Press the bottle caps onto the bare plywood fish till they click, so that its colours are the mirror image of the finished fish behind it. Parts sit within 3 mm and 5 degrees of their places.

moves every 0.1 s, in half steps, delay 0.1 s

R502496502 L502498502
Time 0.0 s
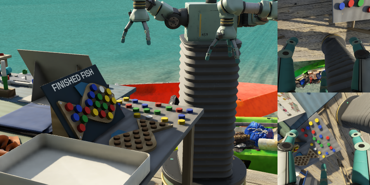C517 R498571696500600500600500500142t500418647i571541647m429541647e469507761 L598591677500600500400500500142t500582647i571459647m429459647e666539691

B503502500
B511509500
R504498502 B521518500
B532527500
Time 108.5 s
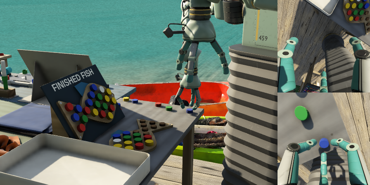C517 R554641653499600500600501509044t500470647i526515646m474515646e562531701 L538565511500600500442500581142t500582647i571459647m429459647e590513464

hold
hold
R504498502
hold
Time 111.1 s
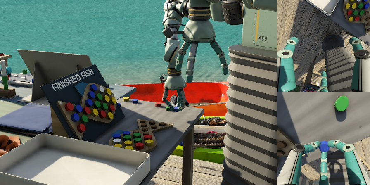C517 R532637631506600497599494510023t500482646i518510646m483510646e535535686 L538565511500600500442500581142t500582647i571459647m429459647e590512464

R404492398500498502500
R406496398e413518407
R404496398500498504500
R404498398
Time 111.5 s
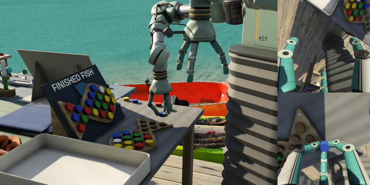C517 R516636614506600498599495511023t500482646i518510646m483510646e521539671 L539565511500600500442500581142t500582647i571459647m429459647e590512464

R404498398
R408500400500498502500
R420502412
R438504431
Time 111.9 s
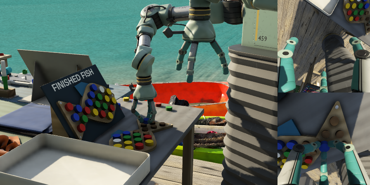C517 R499637596505600498599496512023t500482646i518510646m483510646e510541654 L539565511500600500442500581142t500582647i571459647m429459647e590512464

R463504460500500502500
hold
R500498498
hold
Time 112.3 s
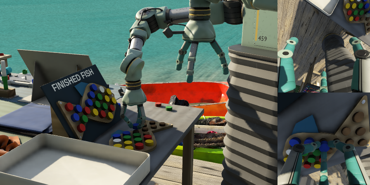C517 R492638589504600498599496512023t500482646i518510646m483510646e508542648 L539565511500600500442500581142t500582647i571459647m429459647e590512464

hold
R502508498
R500520496e494508481
R500532496
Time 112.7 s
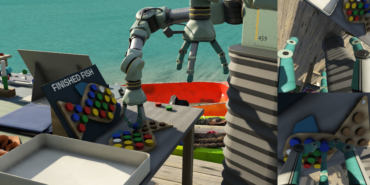C517 R492638589504600498599497512023t500482646i518510646m483510646e508543647 L539565512500600500442500581142t500582647i571459647m429459647e590512464

R502536498
R502538502
R504536500
R504534500
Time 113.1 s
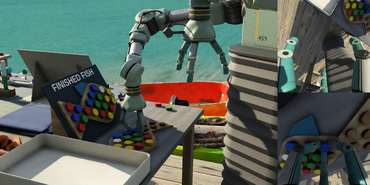C517 R492644588504600498599497512023t500483645i518511645m484511645e507545645 L539565511500600500442500581142t500582647i571459647m429459647e590512464

hold
R504530502
hold
hold
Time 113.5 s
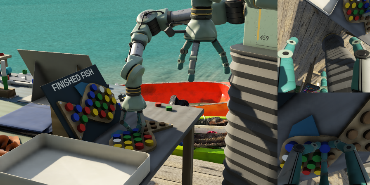C517 R491644588503600498599497512022t500484644i519512645m484512645e507546645 L539565512500600500442500581142t500582647i571459647m429459647e590512464

R506512501t500515492i478486488m521486487
R506496501t500505498i492495497m508495497
R506492501t500499500i500500501m500500501
R504492502t500499500i501501500m499501500
